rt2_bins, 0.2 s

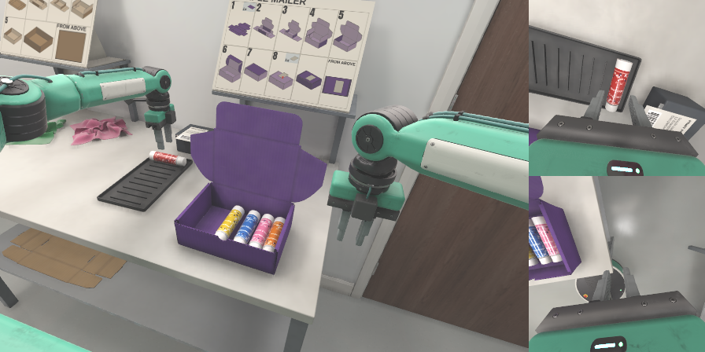R 501 -271 164, 0 -1 -100, -1 -100 1, 24. L 813 341 87, 0 -1 -100, 99 12 0, 46. Base. Camera 108 -194 521, 81 20 -55, 28 -96 7

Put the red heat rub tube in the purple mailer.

0 128 128 128 128 128 128 200 129 125 115 128 128 128 148 128 128 128
